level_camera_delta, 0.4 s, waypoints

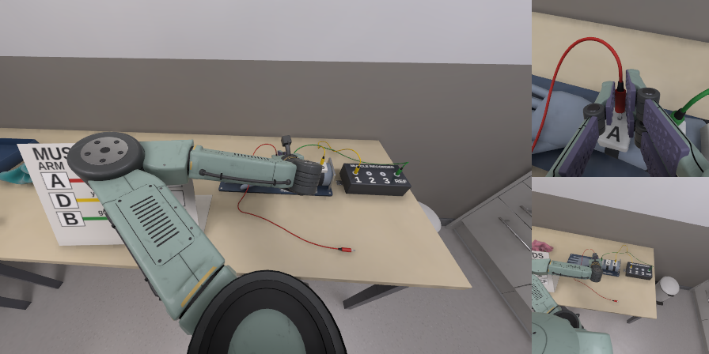R 42 419 486, -19 50 85, 97 -1 22, 11. Base. Camera 531, 0 73 68, 100 0 0

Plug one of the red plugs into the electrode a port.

R503503488498500500489 B500500500
